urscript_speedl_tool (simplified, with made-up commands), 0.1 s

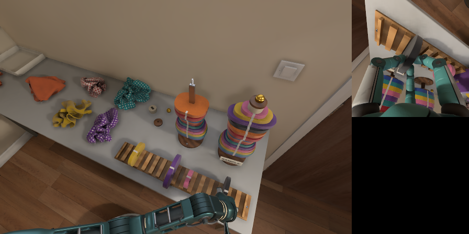R 144 790 120, 16 93 34, -91 1 42, 16, tips 0 -20 152, 13 7 149, -12 7 150. Base. Camera 1692, -5 82 57, 100 6 0

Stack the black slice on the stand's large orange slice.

speedl(in_tool([-0.030, 0.003, -0.097, 0.03, -0.08, 0.04]), a=5)
rq_move(253)
set_thumb([0.000, 0.000, 0.000])
set_index([0.000, 0.000, 0.000])
set_middle([0.000, 0.000, 0.000])
set_base([0.000, 0.000, 0.00])
